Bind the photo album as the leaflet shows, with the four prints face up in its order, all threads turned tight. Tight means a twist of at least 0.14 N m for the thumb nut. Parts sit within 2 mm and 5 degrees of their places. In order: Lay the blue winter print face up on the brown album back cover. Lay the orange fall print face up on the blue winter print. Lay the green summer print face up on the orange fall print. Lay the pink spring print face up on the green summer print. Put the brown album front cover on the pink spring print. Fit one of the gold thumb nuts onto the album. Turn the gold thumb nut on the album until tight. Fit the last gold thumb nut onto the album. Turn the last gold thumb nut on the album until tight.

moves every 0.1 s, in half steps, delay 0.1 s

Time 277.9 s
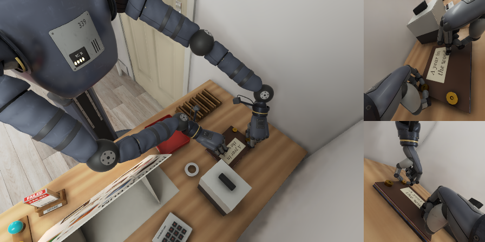C556 R551682334548585479577448464000t521544580i517551625m506544575r490540566l478539560e451630302 L582684346500600500505500600008t517469607i518438608m506455563r490458556l478459551e526607409

hold
Lt502487494i503514492
Lt500494497i501506497
L502506500500498500500t500501500i500499500r501501500
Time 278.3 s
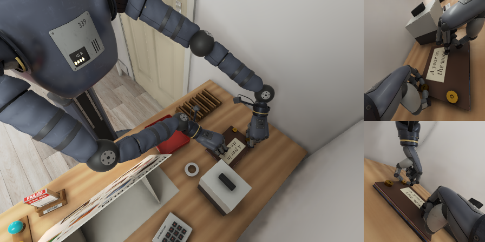C556 R551682334548585479577448464000t521544580i517551625m506544575r490540566l478539560e451630302 L582684346500600500507500600008t517469607i518438608m506455563r490457556l478459551e526607408

L504508500502492500500t500502500i500498500
L504508500502486500500t500504500i499497500
L506506501502468500500t500505501i499496500
L506504501500446500500t500505500i499494499m500501504r500502502l500501503
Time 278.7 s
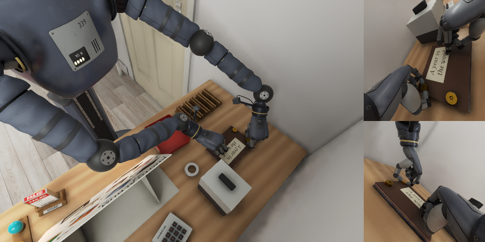C556 R551682334548585479577448464000t521544580i517551625m506544575r490540566l478539560e451630302 L582684347500600500501500600011t517471607i518435609m506455563r491458556l478459551e526608411

L504504500500438500500t500502500i500496499m500501506r500502506e503492569
L502504498498442500500m500500507l501502506
L502504496498444500500m500500506l500501504e501494534
L502504496500442500500i500501500m500500505r500500502l500500502e492510523
